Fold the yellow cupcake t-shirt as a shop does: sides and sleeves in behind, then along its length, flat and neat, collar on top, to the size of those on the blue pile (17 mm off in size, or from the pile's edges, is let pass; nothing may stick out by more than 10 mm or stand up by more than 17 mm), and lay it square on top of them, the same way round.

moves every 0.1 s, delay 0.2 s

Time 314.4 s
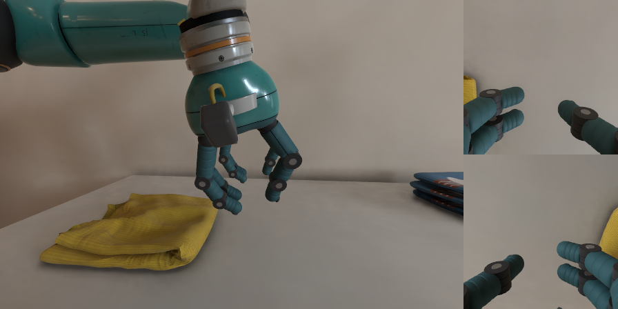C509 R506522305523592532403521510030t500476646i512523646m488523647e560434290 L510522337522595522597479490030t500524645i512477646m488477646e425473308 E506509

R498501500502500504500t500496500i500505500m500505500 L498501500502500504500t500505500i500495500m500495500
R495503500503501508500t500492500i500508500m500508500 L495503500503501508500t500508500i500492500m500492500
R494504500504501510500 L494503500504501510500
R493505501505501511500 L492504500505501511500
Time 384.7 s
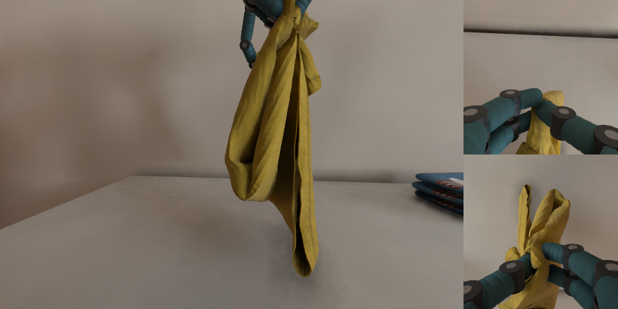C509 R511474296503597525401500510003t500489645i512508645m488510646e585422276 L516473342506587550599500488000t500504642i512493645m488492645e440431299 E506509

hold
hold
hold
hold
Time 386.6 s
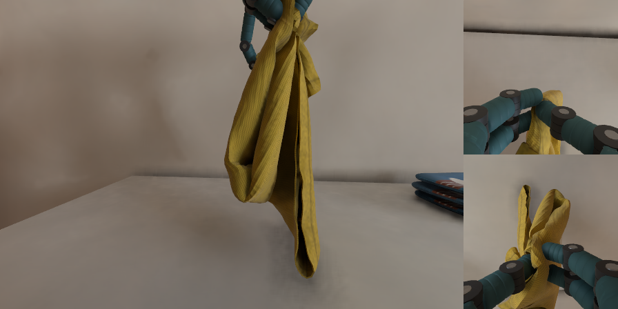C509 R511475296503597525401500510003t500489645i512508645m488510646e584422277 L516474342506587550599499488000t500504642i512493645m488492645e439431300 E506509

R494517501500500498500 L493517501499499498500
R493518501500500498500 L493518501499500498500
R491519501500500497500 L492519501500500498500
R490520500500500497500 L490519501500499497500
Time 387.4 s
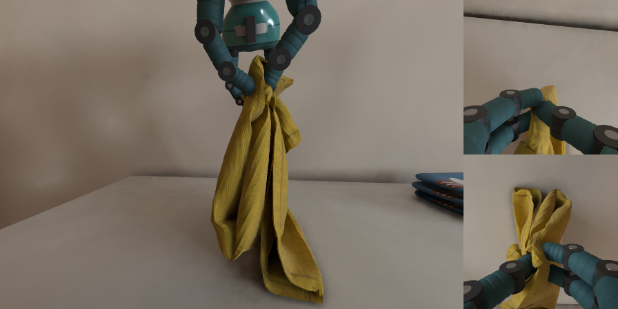C509 R505490296510596525401508510003t500489645i512508645m488510646e574427284 L509490342512586549599492490000t500504642i512493645m488492645e429439303 E506509

R481520502499500494500e467507507 L480519502499500494500
R480519502500500494500 L480520502499500494500
R480520502500500494500 L480521502499500494500
R480520502499500494500 L480520502499500494500
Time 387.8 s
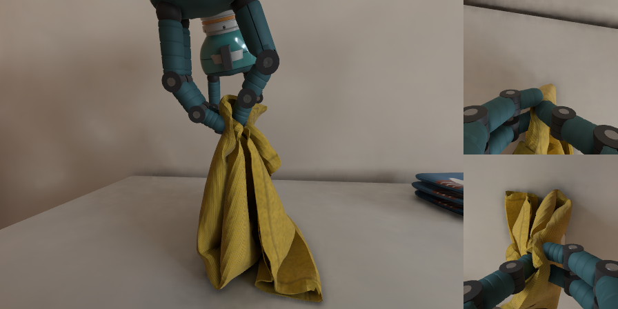C509 R497499297518595524402516510003t500489645i512508645m488510646e560429287 L502499343519586548598484490000t500504642i512493645m488492645e418445302 E506509

R480520502499500494500 L480520502499500494500
R480520502500500494500 L480521502499500494500e474511490
R480521502500500494500 L480521502500500494500e475509489
R481520502499500494500 L480521502500500494500
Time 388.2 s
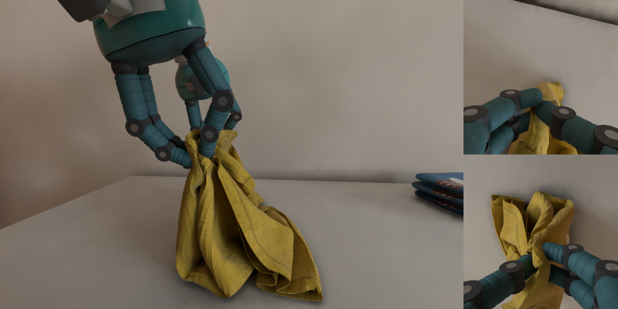C509 R489508298527593523404526510003t500489645i512508645m488510646e545434289 L494508344527584547596475490000t500504642i512493645m488492645e406452299 E506509

R481520502499500494500 L481520502499500494500
R481519502500499495500 L482520502499500494500
R483519502500499495500 L483519502499500494500
R484519502500500495500 L483518502500500495500
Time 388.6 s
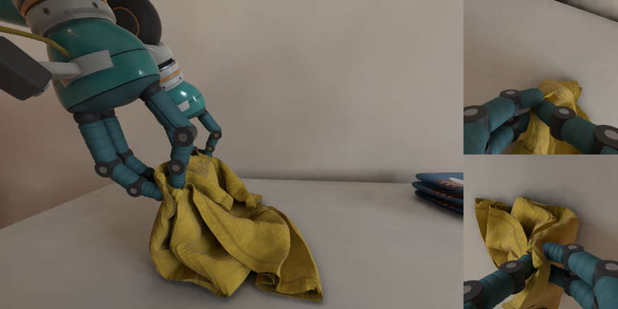C509 R480517299536591522407535510003t500489645i512508645m488509646e531441288 L485517345534582547594466490000t500504642i512493645m488492645e396456294 E506509

R484518501500500496500 L484518502500500495500
R485517501500500496500 L485518502499500496500
R485516502500500496500e477515489 L486517502499500496500
R486516502499500497500 L487515501500500496500
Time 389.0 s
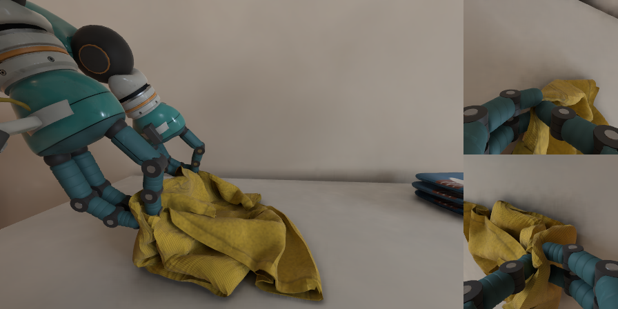C509 R473525300543588522410542510003t500489645i512508645m488509646e519449285 L478525346541579546590458491000t500504642i512493645m488492645e388461289 E506509

R488514501500500497500 L487514501500500496500
R489513501500499497500 L488514501500500497500
R490512501500499497500 L489512502500500497500
R491511501500500498500 L491510501
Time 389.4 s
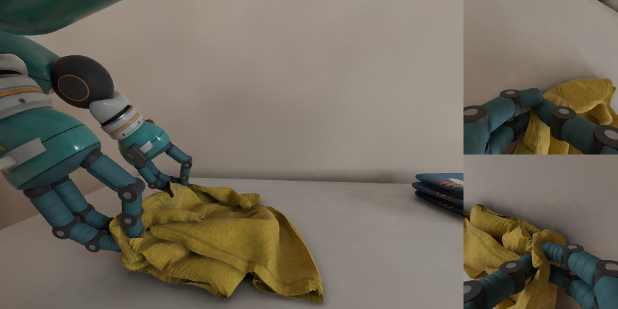C509 R467532300548585521412547510003t500489645i512508645m488509646e510457281 L472532346546577545588453491000t500504642i512493645m488492645e383464285 E506509

R494506501500500499500 L495506500500500499500
R498502500
hold
hold
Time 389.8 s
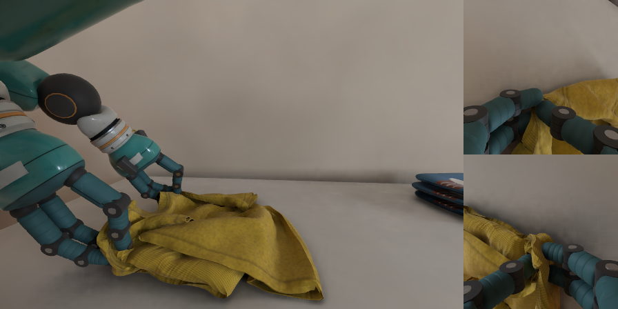C509 R464536301551584521414550509003t500489645i512508645m488509646e504463277 L469536347548575545586450491000t500504642i512493645m488492645e381466283 E506509

hold
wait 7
Rt500512494m500491496 Lt500493497m500508497
Rt500506497i500498499m500497498 L500501501t500499500i500502499m500503499
Rt500496500i500506501m500505500 Lt500508502i500494501m500495501
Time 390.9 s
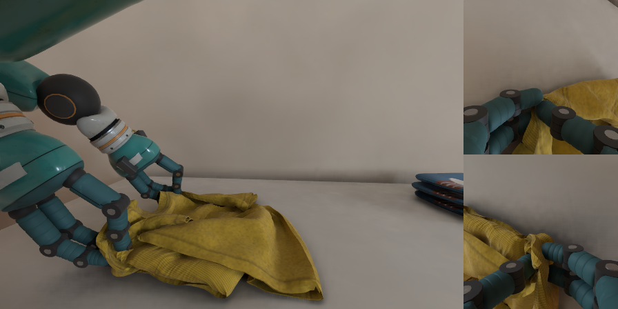C509 R464536301550584521414550509003t500489645i512508645m488509646e504463278 L469536347548575545586450491000t500504642i512493645m488492645e381466283 E506509

Rt500492501i500510501m500508501 Lt500513503i500491501m500492501
Rt500491501i500510501m500508501 L499500500t500513503i500490502m500492501
Ri500506501 Li500494501
Rt500498500i500502500 Lt500503500m500498500
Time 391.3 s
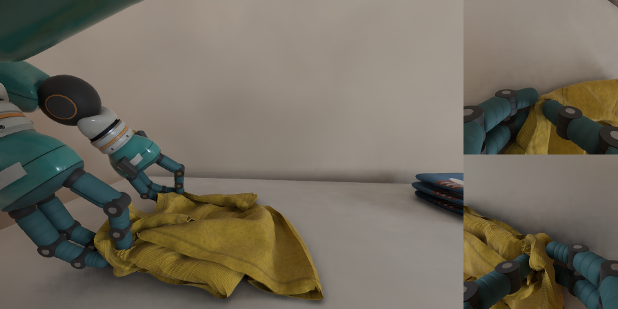C509 R464536301550584521414550509014t500484645i512514646m488515646e504463277 L469536347548575545586450491008t500513645i512488646m488487646e381466283 E506509

hold
R499501500 Lt500499500
Rm500499500
R499501501 L499501500
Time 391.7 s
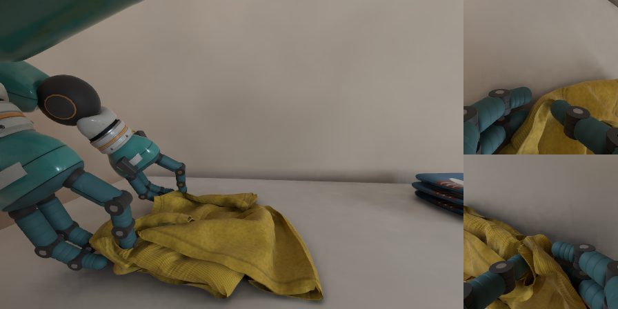C509 R464536301550584521414550509021t500480645i512518646m488519647e504463278 L468536347548575545586450491017t500518645i512484647m488484646e381466283 E506509

L498501500
R499501500
L499500500
R499500500
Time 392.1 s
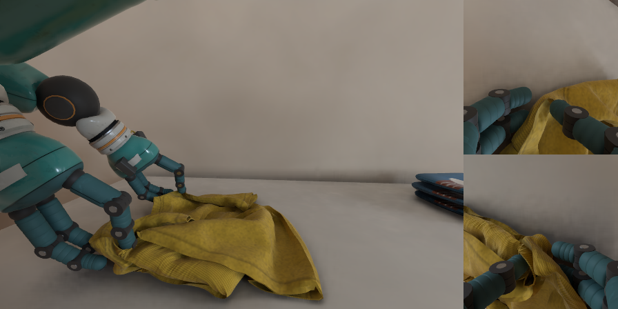C509 R463536301551584521414550509021t500480645i512518646m488518647e504463277 L468536347548575546586450491016t500517646i512484647m488484646e381466283 E506509

R499500500
hold
hold
R490494501500500503500t500498500i500503500m500503500 L492496501500500501500t500503500i500498500m500498500
R482488502501500507500t500496500i500505500m500505500 L485492501500500503500t500507500i500493500m500493500
